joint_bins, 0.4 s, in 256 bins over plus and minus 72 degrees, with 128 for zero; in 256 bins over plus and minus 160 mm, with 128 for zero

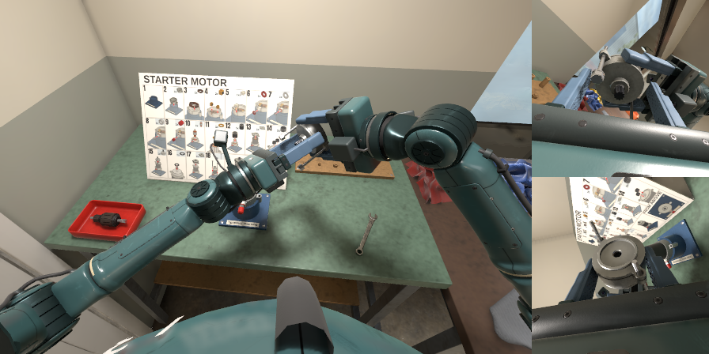R joints 39 30 -34 122 49 -67 90, 494 -36 1118, 58 66 -48, -19 -46 -87, 62. L joints 23 27 -45 110 139 -4 -65, 487 -26 1115, 56 -78 29, -75 -33 57, 78. Torso joints 468. Base. Head 6 46. Camera 110 8 1398, 69 7 -72, 11 -99 0

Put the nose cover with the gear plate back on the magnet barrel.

128 128 128 128 128 128 128 120 129 127 127 127 128 129 128 180 128 128 128 128 128 128
